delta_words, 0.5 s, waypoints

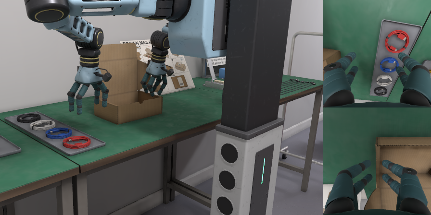R -26 339 1446, -13 98 14, -71 1 -70, 22, tips 19 -20 130, 19 18 130, -19 20 130, -19 -19 130. L -230 313 1106, -6 100 6, -59 1 -81, 91, tips 18 53 131, 19 -54 131, -19 -54 131, -19 54 131. Base. Camera 426, 1 27 96, 100 -3 0

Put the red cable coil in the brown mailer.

R down 40 tipleft 1 close 14t500508501i500494501m500493501r500506501 L left 18 down 32 near 74 tipnear 3 cw 8 tipright 3 open 1t500500500i500500500m500500500r500500500 B500500500
